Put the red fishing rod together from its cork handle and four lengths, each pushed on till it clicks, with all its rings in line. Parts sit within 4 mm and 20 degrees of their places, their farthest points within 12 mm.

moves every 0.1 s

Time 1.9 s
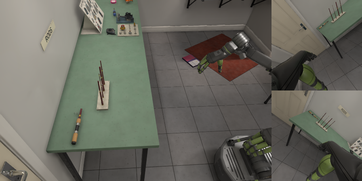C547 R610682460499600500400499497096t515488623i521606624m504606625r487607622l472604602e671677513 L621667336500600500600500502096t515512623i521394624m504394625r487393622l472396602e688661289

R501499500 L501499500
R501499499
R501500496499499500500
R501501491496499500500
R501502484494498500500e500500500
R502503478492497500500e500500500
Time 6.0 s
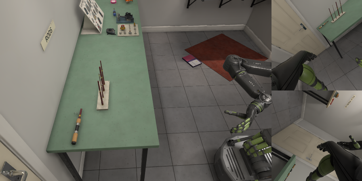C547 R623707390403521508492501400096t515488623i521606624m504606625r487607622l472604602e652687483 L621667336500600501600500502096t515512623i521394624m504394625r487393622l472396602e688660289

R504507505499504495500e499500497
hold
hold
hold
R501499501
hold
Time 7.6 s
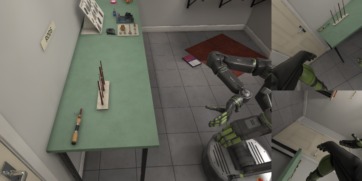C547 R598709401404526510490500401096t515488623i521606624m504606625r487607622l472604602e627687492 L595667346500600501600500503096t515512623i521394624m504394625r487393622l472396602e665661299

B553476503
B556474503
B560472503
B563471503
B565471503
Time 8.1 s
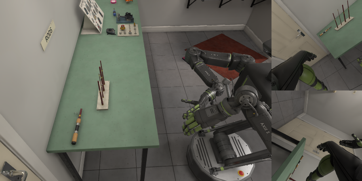C547 R565710414404526509491500400096t515488623i521606624m504606625r487607622l472604602e594687504 L563667358500600501600500504096t515512623i521394624m504394625r487393622l472396602e634661312

B565470503
B566470503
B566470503
B566470503
B564470504
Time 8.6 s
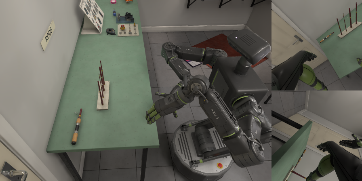C547 R528710427404526508492500400096t515488623i521606624m504606625r487607622l472604602e557687518 L527667371500600501600500505096t515512623i521394624m504394625r487393622l472396602e599661326

B563471504
B561472503
B558473502
B554475502
B550477503
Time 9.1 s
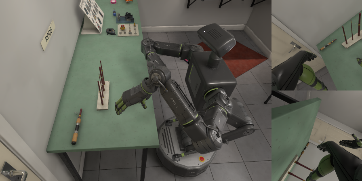C547 R496710438404526507493500400096t515488623i521606624m504606625r487607622l472604602e523687529 L495667383500600500600500506096t515512623i521394624m504394625r487393622l472396602e568661338

B546479503
B542481502
B537483501
B531486501
B525488502
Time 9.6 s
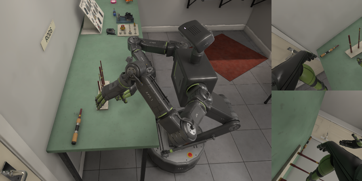C547 R475710445404526506494500400096t515488623i521606624m504606625r487607622l472604602e500687537 L474667390500600500600500507096t515512623i521394624m504394625r487393622l472396602e546661346

B519491501
B513494501
B507497500
hold
hold
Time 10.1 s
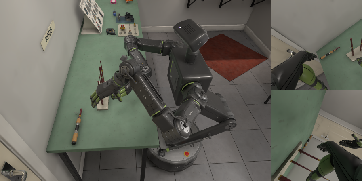C547 R471710447404526506494500400096t515488623i521606624m504606625r487607622l472604602e494687539 L470667392500600501600500507096t515512623i521394624m504394625r487393622l472396602e540661349

hold
hold
hold
hold
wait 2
Lm500501500
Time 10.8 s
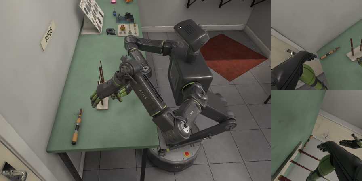C547 R471710447404526506494500400096t515488623i521606624m504606625r487607622l472604602e494687539 L470667392500600501600500507096t515512623i521394624m504394625r487393622l472396602e540661349

Li498500500m500515500r500508501l500501501
Li496500500m500547485r500538496l502520507
Li495500500m501555465r502563471l505552498
Lm502542453r502554450l507563471
Li498500500m502518464r502527451l505542452
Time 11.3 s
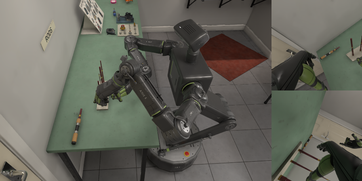C547 R471710447404526506494500400096t515488623i521606624m504606625r487607622l472604602e494687539 L470667392500600501600500507072t515512623i516396624m505454585r489459584l478458589e540661349

Lr501505473l502513461
Ll500499482
Lr500499497l500499496
Rm500499500 Lr500500498l501500498
Ri498500500m500485500r500492501l500499501 Lr500500499
Ri496500500m500453485r500462496l502480507
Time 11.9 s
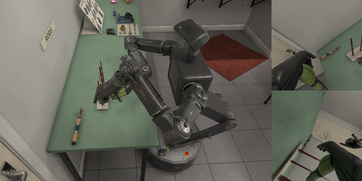C547 R471710447404526506494500400096t515488623i521606624m504603625r488605622l472604602e494687539 L470667391500600501600500507072t515512623i515395624m506457575r490460566l479461560e540661349

Ri495500500m501445465r502437471l505448498
Rm502458453r502446450l507437471
Ri498500500m502482464r502473451l505458452
Rr501495473l502487461
Rl500501482
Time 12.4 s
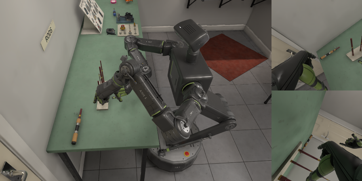C547 R471710447404526506494500400072t515488623i516605624m506544576r490540569l478538565e494687539 L470667392500600501600500507072t515512623i515395624m506457575r490460566l479461560e540661349

Rr500501497l500501496
R500500502t500511501i500489501l501500498 L497503501502500500500t500489501i500511501
R499501503 L491510500507500501500t500488501
R498503503t500513501i500487500 L484518498511500501500t500487501i500513500
R497503503t500510496i499487489 L479523496515500501500t500490497i499513489
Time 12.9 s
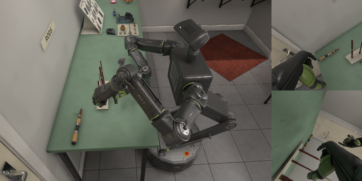C547 R470711448404526506494500400054t515499624i516593625m506543575r490540566l479539560e494688540 L466672392500600510600500507054t515500624i516407625m506457575r490460566l479461560e540665347

R496504504t500512490i500486484 L477526497517500502500t500489490i500514484
R496505506t501513483i501489484 L477527497517500502500t501487483i501511484
R496505506500501500500i501497493 L477528497517500502500i502510492
R497504505t500504492i501497498 L476528498517499502500t501489491i501504498
R497504505t500503497 L476528497517499502500t500493497i500505500
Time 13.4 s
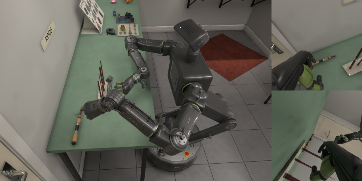C547 R467713450404526507493500400030t516516608i516578608m506543575r490540566l479539560e495690543 L452686391498591541600499507027t516483608i517426608m506457575r490460566l479461560e540677344

R497504505t499503500i500497498m500500499 L476528497517500502500t500497499i500503500
R497503504t501514497i502487495m500500497r500500497l500500498 L477528498517500502500t500498500e497519500
R498502503t500503499i500496499m500500499r500500499l500500499 L478527499517500502500t500498500e494519502
R499501503t500498499i499503501m500500501r500500501l500500501 L481523499514500502500t500500499i501503499m500500499e493517503
R499501502t500494501l500500501 L486517499510500501500t501493497i502509496m500500497r500499498l500500498
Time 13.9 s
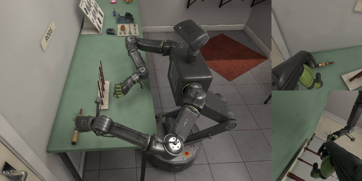C547 R466716451404526507493500400020t516522606i517571606m506543573r490540565l479539559e495691545 L439701390496574567600500507020t517478607i517430608m506457575r490460566l479461560e537687345

R500500502r500500501 L493508500506499501500t500498499i500503499m500500499r500500499l500500499
L498504501t500500501i499497501m500500501r500500501l500500501
Lr500500501l500500501
Lt500502501
hold
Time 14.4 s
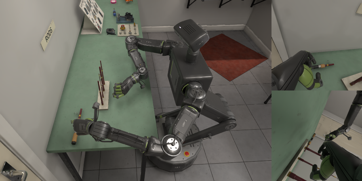C547 R466716451404526507493500400026t517519607i516575607m506543574r490540566l478539560e495691545 L437703390495571571600500508019t517477607i517430607m506457574r490460566l479461560e537690345

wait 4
L501498501
R501498502 L502497502
L502497502
hold
hold
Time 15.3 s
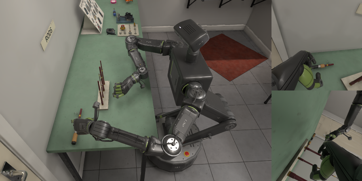C547 R466716452404526507493500400026t517519607i516575607m506543574r490540566l478539560e496691546 L438703391495571570600500508019t517477607i517430607m506457574r490460566l479461560e537689345

R490498501t500503500i500497501
R478498501499501500500t500505500i501490501
R470498502i500495500e501495504
R468499502500501500500i501495500
R473499502i500497500
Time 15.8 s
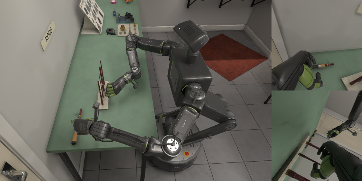C547 R452715452404526508491500400017t517524607i517568608m506543574r490540566l478539560e496690547 L437703390495571570600500508019t517477607i517430607m506457574r490460566l479461560e537690345

R482498502t500502500
R492499502t500503500
R498499501
Rt501504498i501495497m500500499r500500499l501500499
Rt501502500i500500499m500500499r501500500l501500500
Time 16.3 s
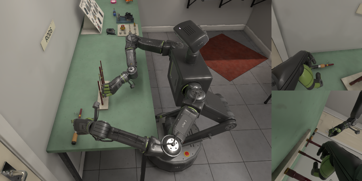C547 R448715452404526508492500400011t517528606i518564607m506543574r490540566l479539559e496690548 L438703391495571570600500508019t517477607i517430607m506457574r490460566l479461560e537690345

Rt501504498i501495498m500500499r500500499l500500499
Rt500500501i499502501m500500501r500500501l500500501
Ri500502501m500500501
hold
Rt500504500i500496501
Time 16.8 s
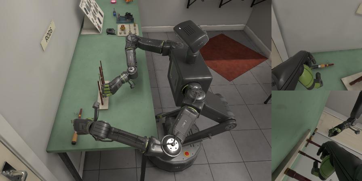C547 R449715452404526508492500400011t517529607i518565608m506543574r490540567l479539560e496690548 L438703390495571570600500508019t517477607i517430607m506457574r490460566l479461560e537690345

R498499501t500505500
R496499502i500495500
R497499502t500503500i501494500
Ri501494500
Ri501495500
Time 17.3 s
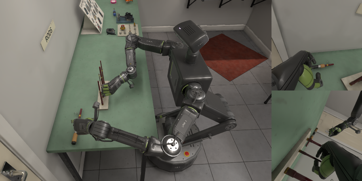C547 R447715453404526508492500400000t517535607i519556608m506543574r490540567l479539560e496690548 L437703391495571570600500508019t517477607i517430607m506457574r490460566l479461560e537690345

Rt500502500i500494500
Rt500503500
Rt500503500i500496499
Rt500499500i500499499
R501497501t501503498i501495497m500500499r500500498l500500499
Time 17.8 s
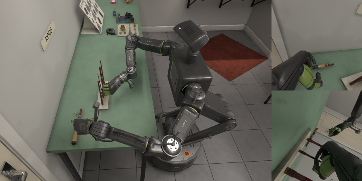C547 R447715453404526508492500400000t517536607i519552608m506543574r490540567l479539560e496690548 L438703390495571570600500508019t517477607i517430607m506457574r490460566l479461560e537690345

R500488501t501503497m500500497r500500497l500500497
R501477501t501505497i501495497
R502465501t500506497i501494497m500500497r500500497l501500497
R504457501m500500497r500500497l501501498e503470501
R505451501t500507496i501493496m500500497r500500497l501501498e505465501
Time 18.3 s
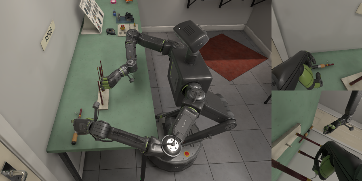C547 R448699453404526508492500400000t517536607i519552609m507543570r490540562l479540556e497681549 L438703391495571570600500507019t517477607i517430607m506457574r490460566l479461560e537690345

R505448501t501506497i501495496m500500497r500500497l500501498e506466500
R505446501m500500497r500500497l500500498e507468499
R505447501499501500500m500500497l500500498e509466498
R507448501499504500500i501495497m500500497r500501498l500501498e509466492
R508449502500508500500
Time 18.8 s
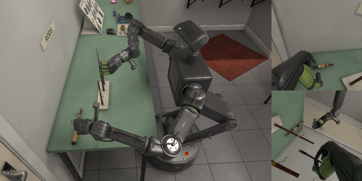C547 R451671453404526512488499401000t518536606i519552608m507544565r490541558l478541553e501662548 L437703391495571570600500508019t517477607i517430607m506457574r490460566l479461560e537690345

R507458509500513500500m500501498r500501498l500501498
R505469516500517500500
R502483523500518500500
R500493528500519500500m500501499r499501499
R499499529501519501500
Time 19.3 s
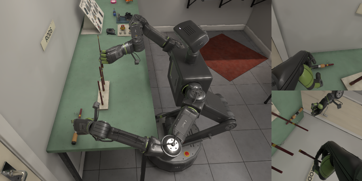C547 R453660465413526541457500409000t518536606i519552608m507545563r490542556l478541551e505652543 L437703391495571570600500508019t517477607i517430607m506457574r490460566l479461560e537690345

R498499529501518501500t500507496i501494496r500502499e504491496
R495499530500518500500t501508496i502493496e504493498
R492499531500518500500t500506497i501495497e503495499
R492500525500514500500
R494499518500509500500t500505499i499496498l500501500 L501498501
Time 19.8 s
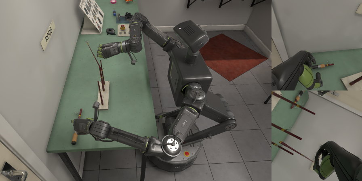C547 R450661479428526564433500426000t517538605i520550607m507545563r490543556l478541551e506649542 L437703391495571570600500508019t517477607i517430607m506457574r490460566l479461560e537690345

R498499510t501505498i501495497r499500500
Rt501507497i501494496
R501499501500501500500t501508496i501493495
Rt501509496i499493495
Rt502509495i499493495
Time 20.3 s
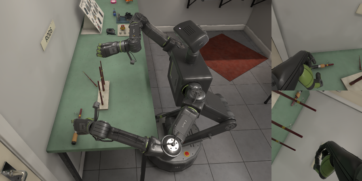C547 R449661481430526567431500428000t516540605i520549607m507545563r490543556l478542551e506649542 L438703390495571571600500508019t517477607i517430607m506457574r490460566l479461560e537690345

Rt502505498i500495497m500501498r500501498l500501498
Rt501500500i500500499l500500498
Rt501499500m500499501r500500501l501499501
Rt501499500m500498504r500499504l501498503
Ri501499499m500498505r500498504l501498504
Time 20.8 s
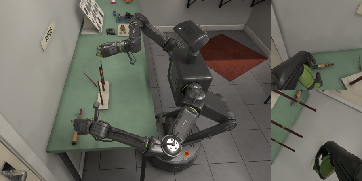C547 R449661481430526566431500427000t517538605i519551607m507544564r490543557l478541552e506649542 L438703390495571570600500508019t517477607i517430607m506457574r490460566l479461560e537690345

Rr500499503l501499503
Rm500500503r500499502
Rt501501500
hold
Rr500500501l500500501
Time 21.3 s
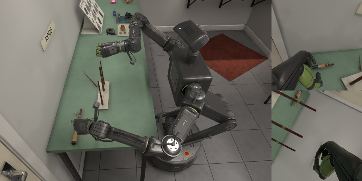C547 R449661481430526566431500427000t517538606i520551607m507544568r490541560l479540554e506649542 L438703390495571570600500508019t517477607i517430607m506457574r490460566l479461560e537690345

hold
Rt501502500i500498500
hold
hold
R498501503497500497500t500501500i499499499m500500501
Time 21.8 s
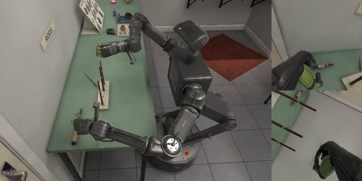C547 R449661481430527566431500427000t517539606i520550608m507544568r490542561l478540555e506649542 L438703390495571570600500508019t517477607i517430607m506457574r490460566l479461560e537690345

R495502504493500493500t500497500i499505499m500500503r500500502l501500501
R492504505489501490500t500492500i498512500m499499505l500500502
R491505506487502488500t500490501i498514500m499500505
R490506507486502487500t500492502m500500503r500500502l500500502
R490506507486501487500t500496500m500500502r500500502
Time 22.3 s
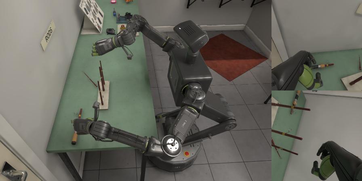C547 R444665483440554559429499429010t517529607i518565608m506544574r490541563l478540557e505653545 L438703390495571570600500508019t517477607i517430607m506457574r490460566l479461560e537690345

R490505507487501487500r500500502
R490505507487501487500l500500501
R489505507486502487500r500499501
R489506507486502487500r500499501
R489506507487502487500l501499501
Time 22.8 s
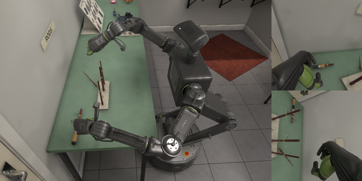C547 R439669486458580543427499432011t517528606i517565608m506543574r490541565l478540559e503658547 L438703391495571570600500508019t517477607i517430607m506457574r490460566l479461560e537690345

R489507508487502487500r500499501
R490507507486501488500
R490507507486501488500e497508502
R489507508486502487500e497506499
R489507508487502487500
